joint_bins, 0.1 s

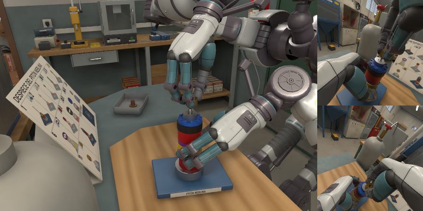R joints 145 19 -85 105 74 -84 72, 700 152 230, -1 0 -100, 96 27 -1, 14, tips 21 39 153, 34 74 155, 9 73 155. L joints 78 54 -36 138 30 -83 114, 703 162 99, 46 -58 -68, -78 -62 0, 55, tips 21 -19 153, 34 -94 155, 9 -95 155. Torso joints 266. Camera 959 557 427, -37 -83 -41, -91 42 -4

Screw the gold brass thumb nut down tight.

128 128 128 128 128 128 128 1 128 128 128 128 128 128 128 128 128 128 128 128 128 128 128 128 59 129 113 125 127 139 127 127 137 127 128
